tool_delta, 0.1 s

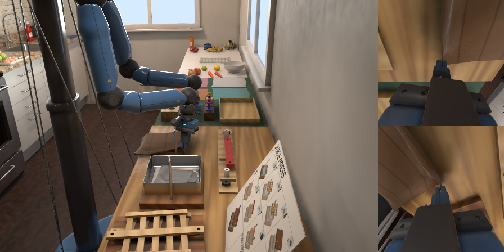R -33 659 1317, -8 100 -3, 91 6 -42, 3. L -7 666 1551, -8 100 0, -98 -8 18, 2. Base. Camera 709, -1 40 92, 100 3 0

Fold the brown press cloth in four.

R518519498501499490502 L488486498499500494498 B500500500
